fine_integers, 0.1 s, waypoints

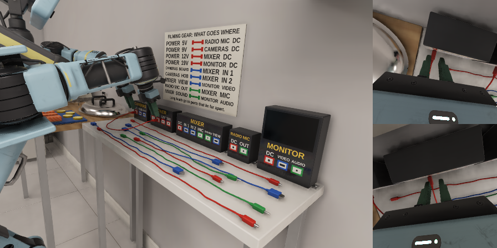R 625 65 78, 37 -1 -93, -3 -100 0, 21. L 623 285 75, 39 1 -92, 4 -100 0, 20. Base. Camera 29 -825 309, 65 72 -25, 75 -66 5
62544,6469,7835,30791,-388,5973,2067,62302,28466,7539,-30724,-572,-6189,1974,0,0,0

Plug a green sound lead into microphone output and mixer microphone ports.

61745,4564,9590,30685,-1174,5949,2067,61710,27621,8860,-30576,-1561,-6113,2075,11,5,-5
